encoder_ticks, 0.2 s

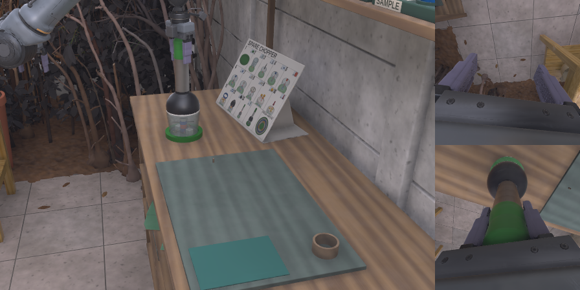R joints -4 133 -24 86 -64 45 -48, 335 -672 286, -1 0 -100, -68 -73 1, 50. L joints 63 -20 -10 40 -1 -105 23, 666 -11 140, 0 0 -100, 0 100 0, 94. Torso joints 735. Base. Camera -1179 -843 716, 89 3 -45, 3 -100 0
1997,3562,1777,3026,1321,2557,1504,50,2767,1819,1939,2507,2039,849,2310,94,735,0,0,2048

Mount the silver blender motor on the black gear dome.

1997,3562,1777,3027,1321,2556,1505,76,2768,1819,1939,2507,2039,849,2310,94,736,0,0,2048
